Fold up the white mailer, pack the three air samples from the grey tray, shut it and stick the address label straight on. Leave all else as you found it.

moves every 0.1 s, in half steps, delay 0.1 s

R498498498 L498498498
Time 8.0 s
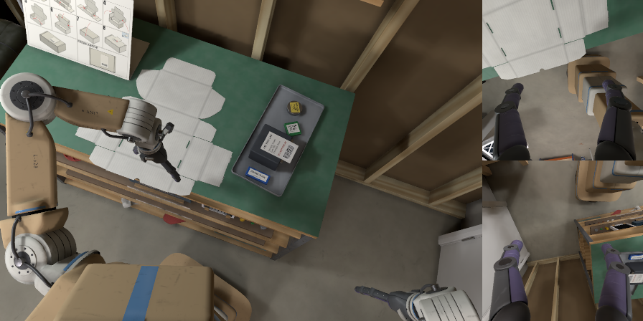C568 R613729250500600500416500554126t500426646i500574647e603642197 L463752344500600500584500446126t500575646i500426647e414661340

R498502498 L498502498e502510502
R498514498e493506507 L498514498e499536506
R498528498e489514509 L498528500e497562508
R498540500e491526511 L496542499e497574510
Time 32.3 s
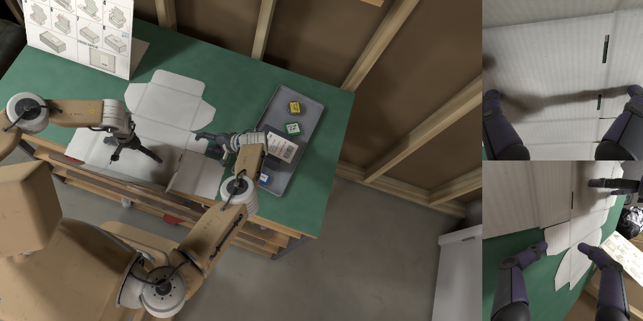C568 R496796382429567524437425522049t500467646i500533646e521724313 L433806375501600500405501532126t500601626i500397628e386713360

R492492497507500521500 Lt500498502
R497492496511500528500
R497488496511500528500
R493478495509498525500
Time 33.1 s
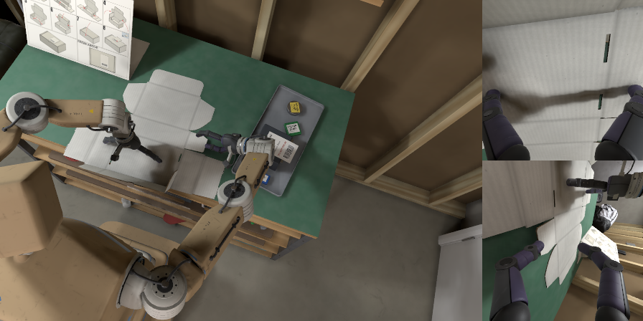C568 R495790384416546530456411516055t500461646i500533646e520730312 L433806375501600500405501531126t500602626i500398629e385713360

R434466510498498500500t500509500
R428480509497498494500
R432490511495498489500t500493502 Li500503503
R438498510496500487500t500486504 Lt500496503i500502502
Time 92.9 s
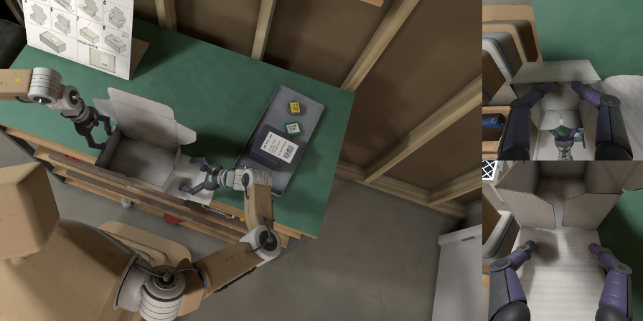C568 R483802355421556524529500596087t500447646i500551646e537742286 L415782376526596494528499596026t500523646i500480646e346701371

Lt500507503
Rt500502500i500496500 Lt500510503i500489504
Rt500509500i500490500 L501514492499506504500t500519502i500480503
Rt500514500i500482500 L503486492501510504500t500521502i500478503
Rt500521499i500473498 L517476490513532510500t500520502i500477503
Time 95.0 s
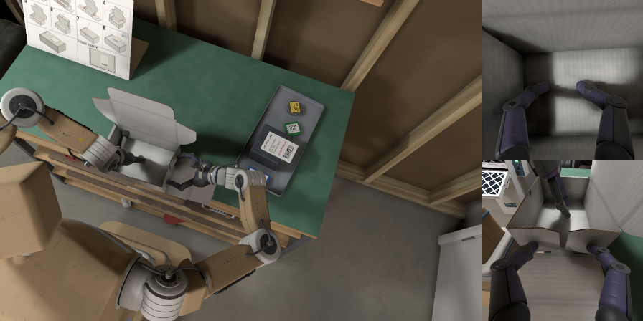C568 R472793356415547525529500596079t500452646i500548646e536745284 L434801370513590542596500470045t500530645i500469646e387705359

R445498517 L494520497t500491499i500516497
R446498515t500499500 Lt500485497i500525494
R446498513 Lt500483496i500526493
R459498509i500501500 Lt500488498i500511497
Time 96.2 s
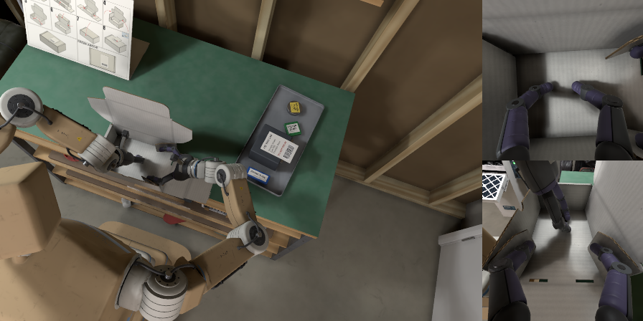C568 R457793360415547525529500596100t500441646i500557647e530750290 L433801370513590541596500470032t500524644i500475645e386706360

Rt500489498i500511498 Lt500525503i500482503
Lt500524503i500482503
R498498498 Lt500522502
Li500483503
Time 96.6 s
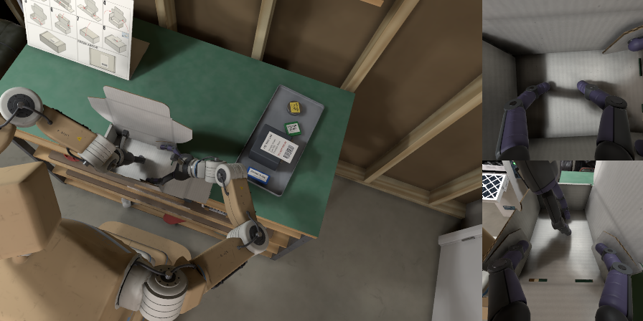C568 R457793361415547525529500596111t500435646i500563647e530749291 L433801370513590541596499471044t500532646i500471646e386705360

Rt500503500i500498500 Lt500518502
Rt500512501i500486502 Lt500515502
Rt500521502i500473502 Lt500513502
Rt500519501i500473501 Lt500511502
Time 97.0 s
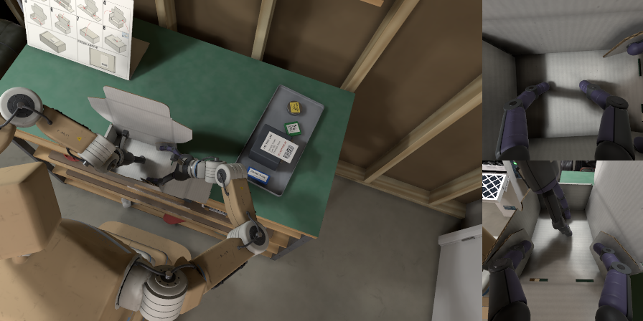C568 R457793360415547525529501596095t500444647i500555648e530749291 L433801370514590541596499471049t500536647i500470646e386705360

Rt500506500i500487499 Lt500510501i500484503
Rt500495500i500504500 Lt500509501
Rt500489500i500513500 Lt500508501
Rt500490499i500515499 Lt500507501
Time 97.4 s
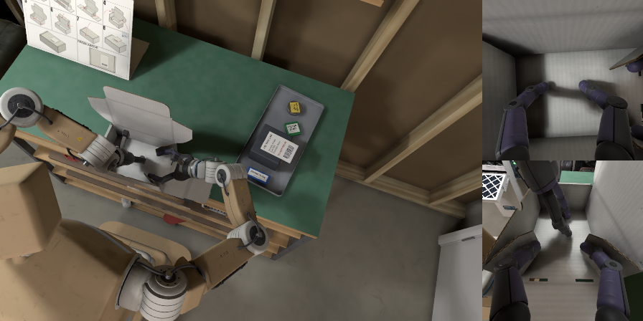C568 R457793360415547525529500596070t500453648i500539649e530750290 L434801370513590541596499471049t500535647i500469646e386705360

Rt500491499i500513499 Lt500506501
R498498500t500493499i500510499 Lt500505501
Ri500508499 Lt500504501
R500498502t500496500i500507499 Lt500503501
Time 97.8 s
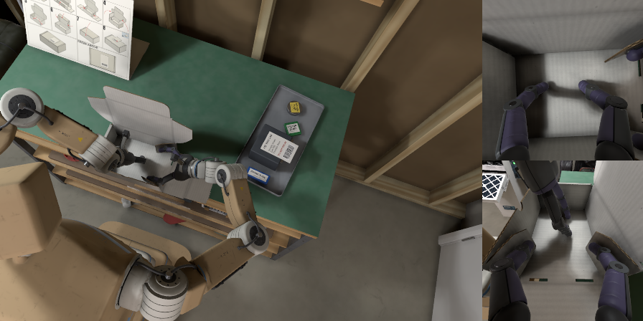C568 R457793360415547525529500596091t500444647i500552648e530750290 L434801370513590541596500471049t500534646i500469646e386705359

Lt500502501i500486503
R498498500t500497499i500505499 Lt500502501
Lt500501501
Rt500506500i500486499 Li500487503
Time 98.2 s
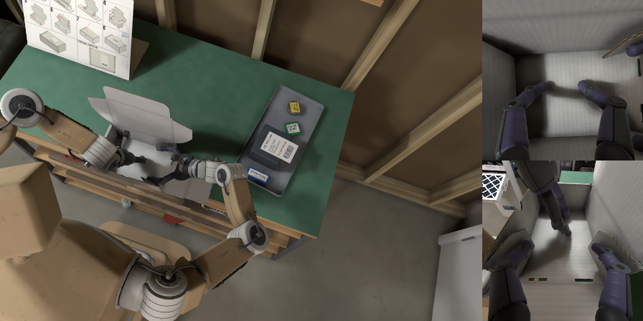C568 R457793361415547525529500596099t500441647i500557648e530749291 L434801370513590541596500471049t500534646i500468646e387705359

Rt500525499i500477498 Lt500500501
Rt500531497i500469496 Li500488503
Rt500529495i500469494 Lt500499500
Rt500516497i500479496 Li500489503
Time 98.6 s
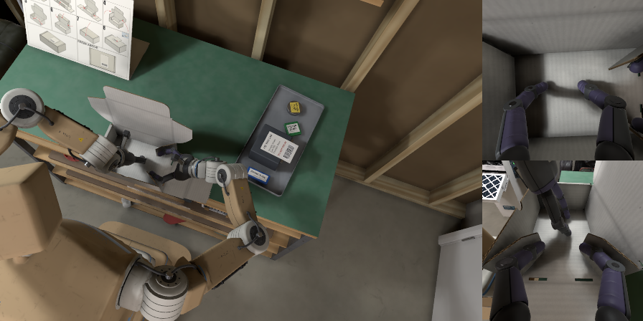C568 R457793361415547525529500596046t500468645i500530645e530749291 L434801370513590542596500471048t500533647i500468647e387705359

R506498497t500513497i500481495 Lt500498500
R519498492t500502501i500496500
R528498489t500493503i500510504 Li500490503
R532498488t500488503i500517505 Lt500497500
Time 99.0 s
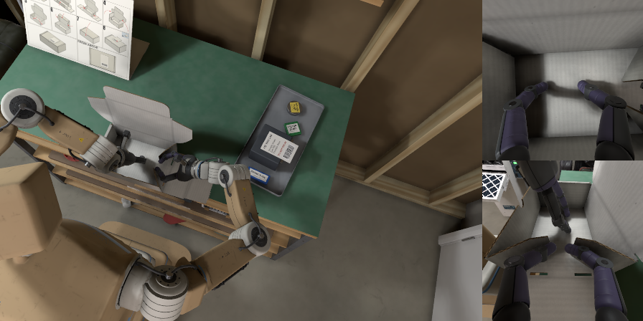C568 R460793360415547525529500596015t500481643i500512641e531749290 L434801370512590542596500471048t500533646i500468647e387705359

R548492484t500491502 Li500491503
R567484478 Lt500496500
R582478472504498499500t500497501i500506501
R587476469509494495500t500496501i500506501 Lt500495500i500492503
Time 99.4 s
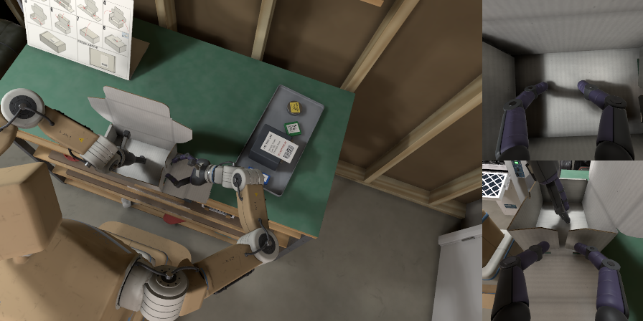C568 R473792356415547525529500596041t500470646i500527646e536746285 L434801370512590542596500471048t500533646i500468647e387705359

R584472458528482486500e543448465
R575470449552466474500t500498500 Lt500495500i500493503
R568468444567458468500
R564470444571454467500 Lt500494499i500494503
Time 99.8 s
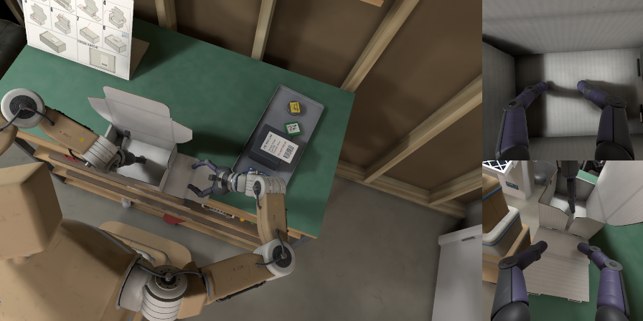C568 R491786346418551525510470595049t500467646i500532647e544736277 L434801370513590542596500471048t500532647i500468647e387705359

R549480450569450467500
R533490460567446466500 Lt500493499i500495503
R520498468565446466500
R516504474565446466500
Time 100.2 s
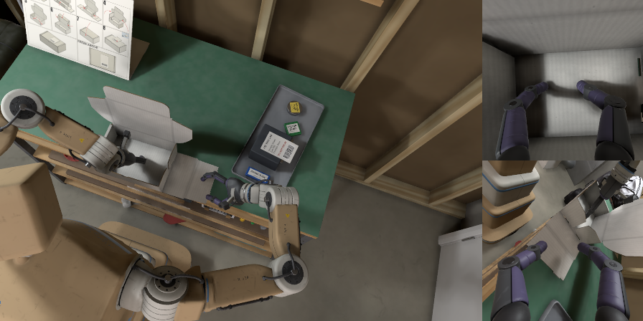C568 R501783336423559524467431564049t500466646i500532647e550727267 L434801370512590542596501471047t500531646i500468647e387705359

R511516479554454473500 Li500495502
R506526485541464479500 Li500496502
R501520490524480487500
R499508496509492495500
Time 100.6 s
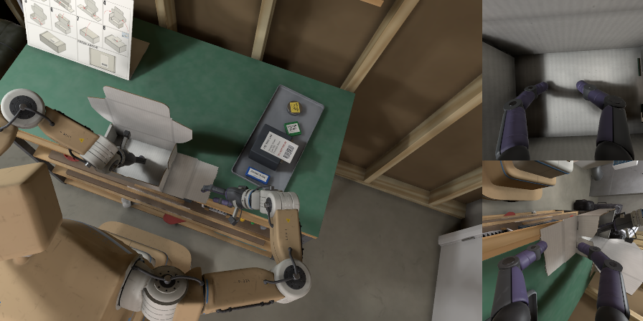C568 R504787333426564523441423525049t500466646i500532647e551725263 L434801370512590542596501471046t500531646i500468647e387705359

Li500497502
Lt500494499
Li500498502
R493520493501498504500
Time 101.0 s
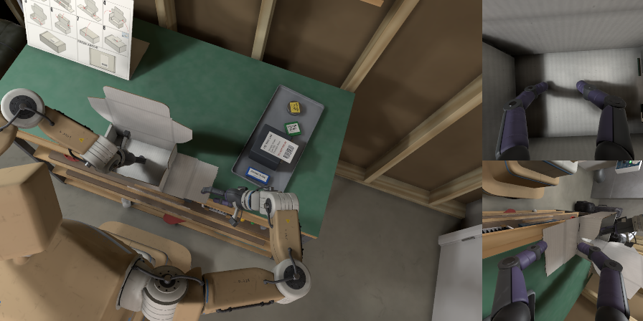C568 R504788332427564523439423520049t500466646i500532647e551725263 L434801370512590542596500471046t500531646i500468647e387705359

R484548486503496510500
R473560488504496513500 Li500498503
R464552501505498509500 Lt500495500i500499503
R457524508503500506500
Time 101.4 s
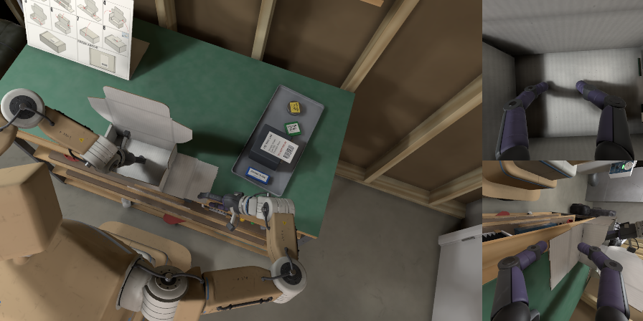C568 R500798330422558522444419516049t500466646i500532647e550730264 L434801370512590542596501471045t500530646i500468647e387705359

R454488514501500506500
R466458512507496507500 Li500499502
R485438508516492504500
R490428503534482500500 Li500499502
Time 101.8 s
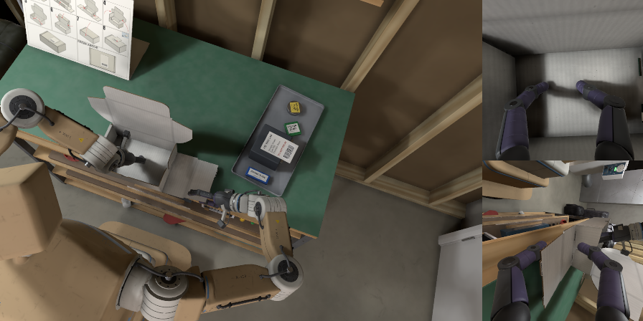C568 R492795333419553523448416511050t500466646i500532647e548733266 L434801370512590542596501471045t500530646i500469647e387705359

R488426498553470495500
R487446492566462490500 Li500500502
R485464490573458485500
R485476490577456482500t500502500
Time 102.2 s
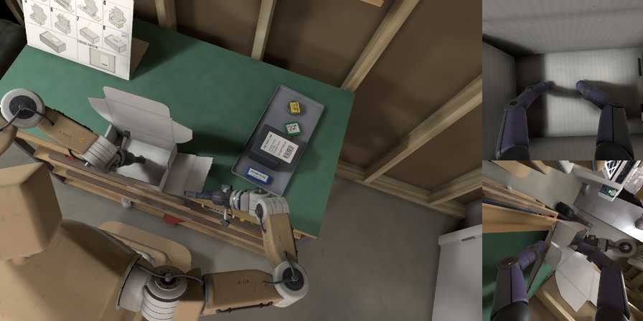C568 R490782332416548524446424465051t500465646i500532647e550728262 L434801370512590542596501471045t500530646i500469647e387705359

R485482492573456479500
R488488496573456479500e503486504 Li500501501
R490494499573454479500 Lt500496499
R492496501572454477500
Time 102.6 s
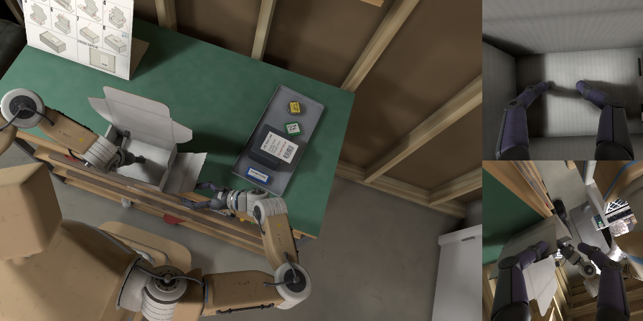C568 R488779331415548523458465416049t500467646i500532647e551725261 L434801370512590542596500471045t500530646i500469647e387705359

R492496503568456477500t500501499
R494496501548470484500
Li500502502
Lt500495500
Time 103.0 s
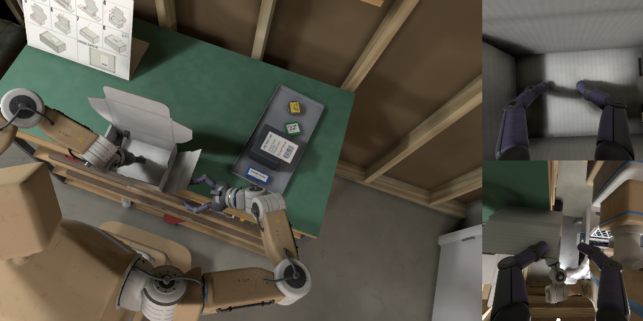C568 R487779331416550521480507402048t500467645i500532647e551724263 L434801370512590542596500470045t500531646i500469646e387705359

R496498499
hold
Rt500499501 Lt500495500
R494496511513494496500
R485494540541478483500
R477492566564470474500 Li500503502
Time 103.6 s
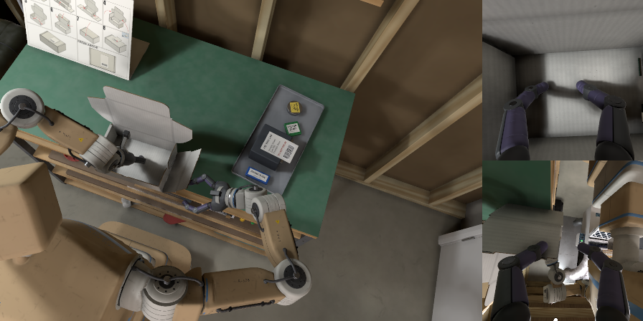C568 R487779332416550521482511402048t500467646i500532647e551724263 L434801370513590542596500470045t500531646i500469647e387705359

R472494577568474471500
R469496581566484470500t500498500
R467500580562492470500 Lt500495500
R462506576565494468500
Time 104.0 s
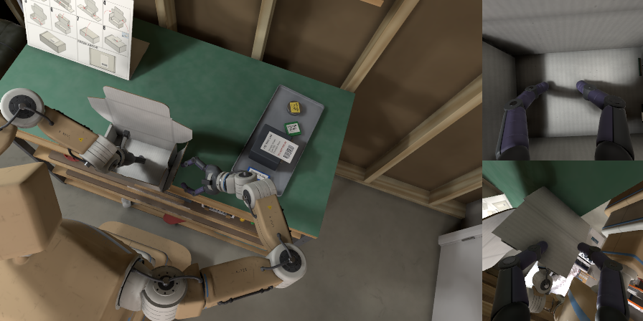C568 R482778346421554529504551414048t500468646i500532647e549726273 L434801370513590542596500470045t500531646i500469647e387705359

R459514565567492466500
R463520550565488466500e488524515 Li500503501
R471518535558484471500
R479516523550484474500
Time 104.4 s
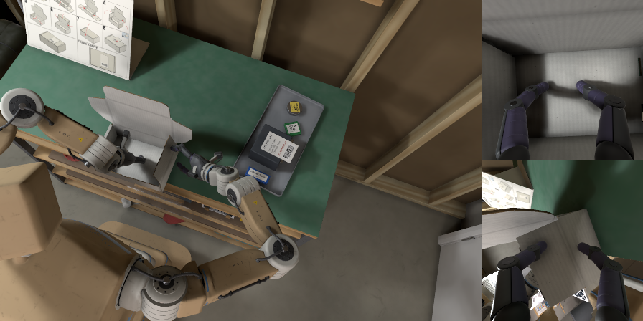C568 R474781363432552551529584454050t500466646i500532647e546731279 L434801370513590542596500470045t500531646i500469647e387705359

R477516519540490471500 Li500504501
R472516514529500463500
R471516508518512456500
R473516503508520451500
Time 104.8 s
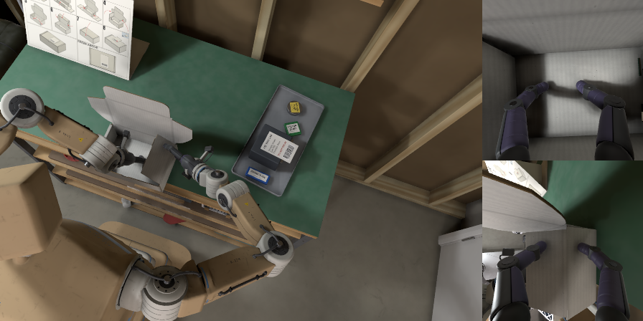C568 R470784368439550562552584484051t500466646i500533647e543735281 L434801370513590542596500470045t500530646i500469647e386705359

R474518501503520448500
R476522501499516443500
R478524501495510443500
R482526502493506445500t500501501i500498500 Li500505501
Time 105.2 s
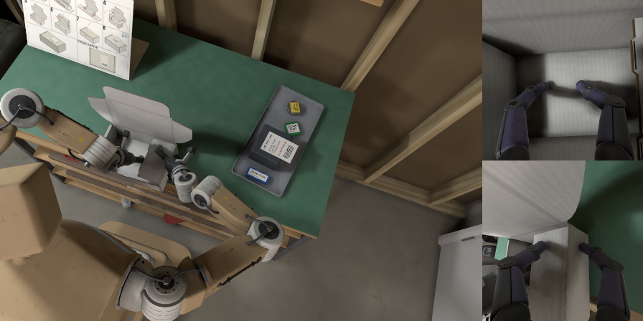C568 R466789369470565570577559478052t500465646i500535647e537736292 L434801370513590542596500470045t500531646i500469647e386705359

R486528502489504442500i500497500
R490524503490504450500i500496500
R494510503493504473500i500495500 Lt500495499
hold
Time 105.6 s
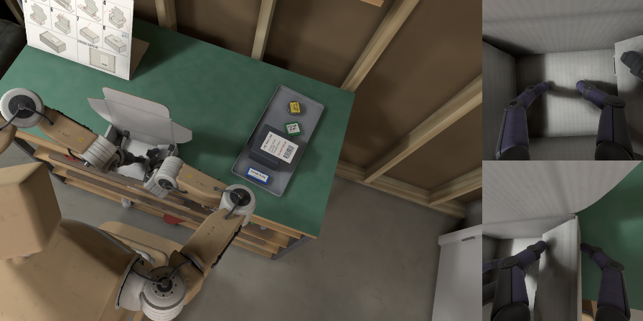C568 R464794369499574567593525474053t500466647i500536647e518734312 L434801370513590541596500470045t500531646i500469647e387705359

R500502500498502498500t500502500i500494500
Rt500502499
Ri500494499
hold
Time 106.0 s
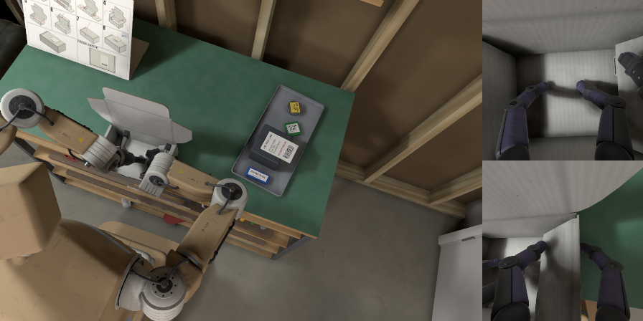C568 R464795369502575567594521473052t500466647i500535647e515733314 L434801370512590542596501471045t500531646i500469647e387705359

R498504500497500494500t500510498i500485497
R500510498493500479500t500521495i500471492e453474534
R502512496491502473500t500529490i500459484e433452548 Li500505501
R504508497493502475500t500522492e434444542
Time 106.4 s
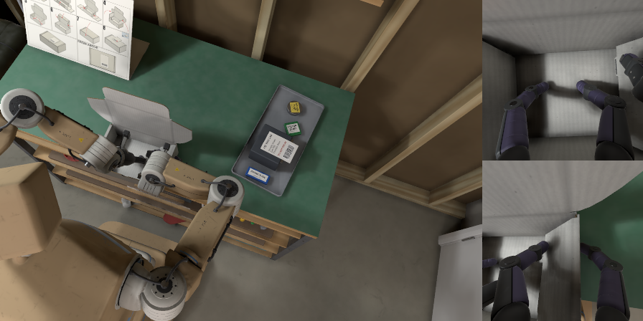C568 R465796369507576565596514474041t500473645i500530646e511731317 L434801370512590542596501471045t500531646i500469647e387705359

R504504497496502485500t500516494i500461482e460452527 Lt500494500
R504500497498502500500t500511497i500463483e499468508
R507500495500502512500t500513496e532486490
R509502495504502517500i500466484
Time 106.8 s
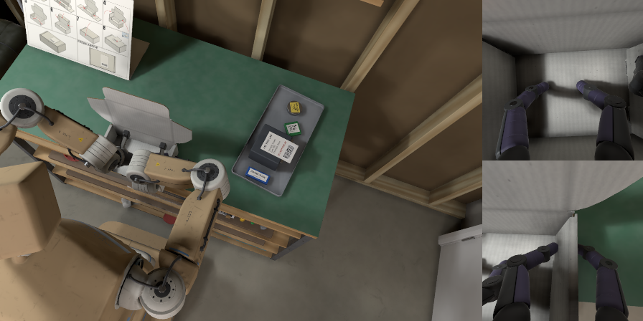C568 R467797369516576563596502473018t500486642i500520644e503721323 L434801370513590542596500470045t500531646i500470647e387705359

R509502495504500517500t500517493i500466483 Li500506500
R509502495502500512500
R506502497501502508500t500520492i500469484
hold
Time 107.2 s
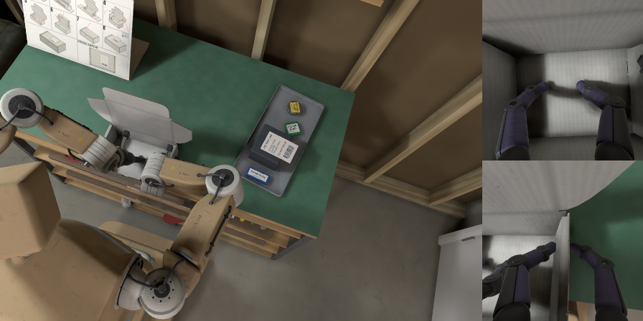C568 R468797368507575565596514474016t500483644i500516644e513721319 L434801370513590542596500470045t500531646i500470646e387705359

hold
hold
R502500498501502508500
R500498498502502514500 L494522497
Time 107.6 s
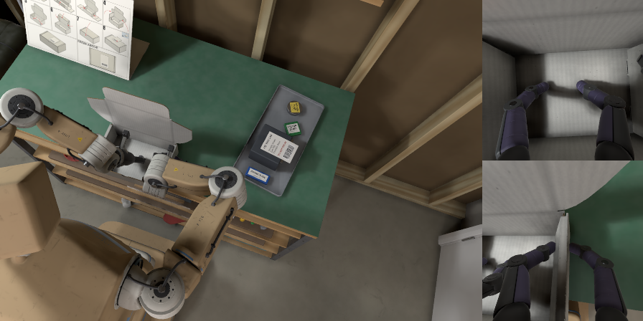C568 R468797368506575566595515474016t500483644i500516644e514721318 L434801370513590541595500470045t500531646i500470646e386705359

R500496498502502512500 Lt500493499i500506501
hold
Li500507501
Rt500520490i500468482
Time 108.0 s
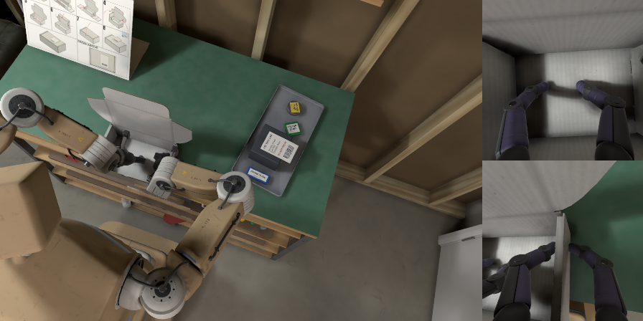C568 R469796368501575567594522474013t500486644i500515644e519722315 L434801370513590541595500470045t500531646i500469646e387705359

hold
Rt500517492i500467482
Li500508501
Re503518492
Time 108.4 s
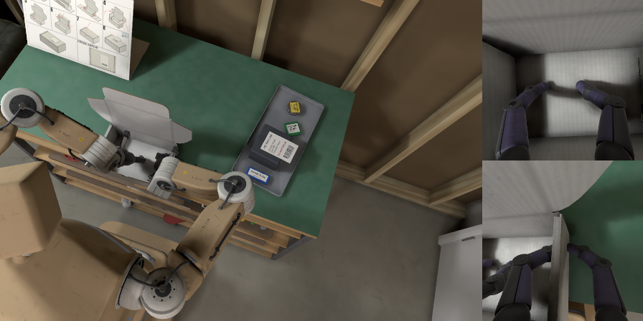C568 R469797368501575567594522473004t500492642i500513644e519722315 L434801370513590542596500470045t500530646i500469646e387705359

R492496499e509548481
R492496499e510572469 Lt500494500
R492496499i500467481e504576466
Re499578464
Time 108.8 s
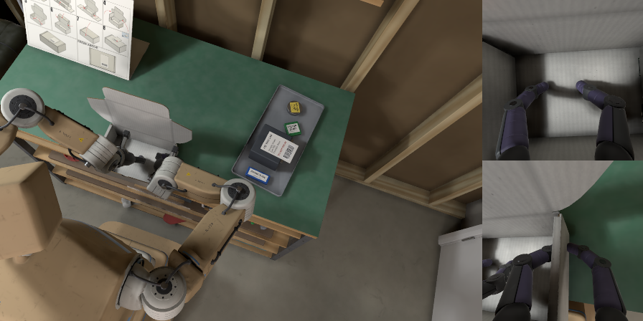C568 R469796368501575566594522473004t500492642i500513644e521731312 L434801370512590542596501471044t500530646i500469647e387705359

Re493576463 Li500509500
Re485574462 Lt500495499
Re479572461
Re471572460
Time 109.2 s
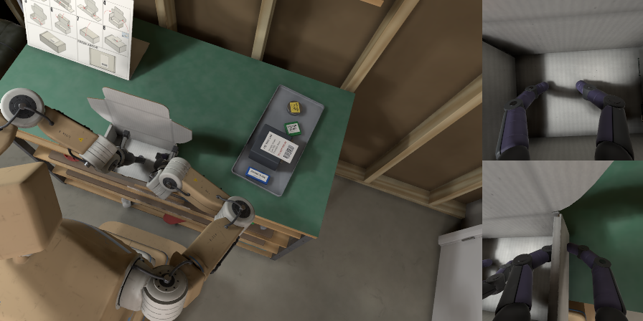C568 R469796368501575566594522473004t500492643i500512644e519746304 L434801370513590542596500470044t500530646i500469647e387705359

Re465568459 Li500509500
Re461562459
Re457558458
Re457552458
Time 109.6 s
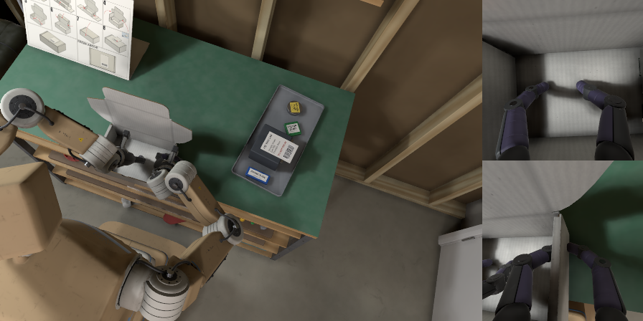C568 R469797368501575566594522473004t500492643i500512644e512761296 L434801370512590542596501471044t500531646i500469647e387705359

R492494499502500500500e459544460
R492494499501500492500e461534475
R494494499503500478500e469518492
R494494497502502472500e481504504 Li500509500
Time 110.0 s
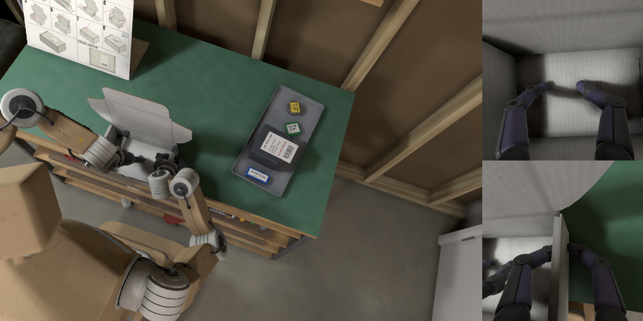C568 R469797368504575566594519473004t500492643i500512644e502770289 L434801370512590542596501471044t500531646i500469647e387705359

R496494498502502470500 Lt500494500
R494494497509500475500i500468480
R494494497520500484500
R495496495525500491500
